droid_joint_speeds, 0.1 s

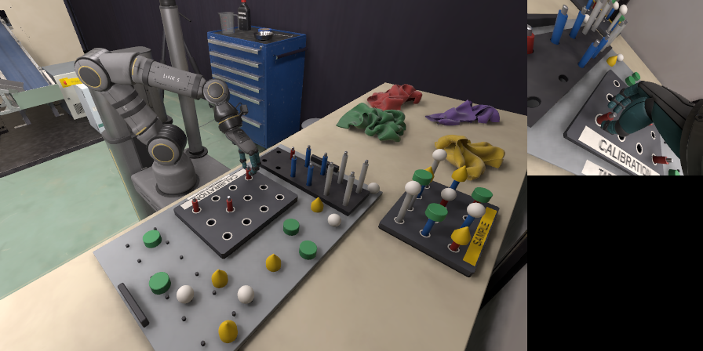R joints -47 -35 -11 140 -40 51 60, 328 102 66, 0 0 -100, 100 -9 0, 24, tips 12 21 105, 20 57 105, 5 58 105. Torso joints 431. Base. Camera 799 -297 514, -57 55 -61, 70 71 -1

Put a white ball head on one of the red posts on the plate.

[-0.01, -0.10, -0.38, -0.35, 0.10, 0.19, -0.67, 0.45, 0.000, -0.020, 0.004, 0.000, 0.020, 0.004, 0.000, 0.020, 0.000, -0.002, 0.000, 0.000, 0.00]
